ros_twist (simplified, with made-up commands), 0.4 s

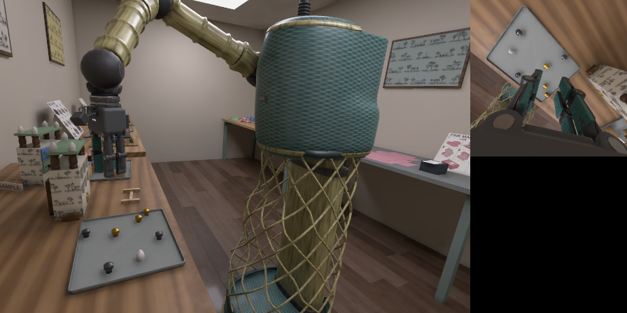R 726 138 200, 0 -2 -100, 47 -88 1, 34. Base. Camera 719 800 394, -45 -86 -25, -89 45 6

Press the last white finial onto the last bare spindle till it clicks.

twist: {linear: {x: -0.073, y: 0.179, z: -0.136}, angular: {x: 0.01, y: 0.00, z: 0.26}}
gripper: {position: 0.034}
cmd_vel: {linear: {x: 0.000, y: 0.000}, angular: {z: 0.000}}
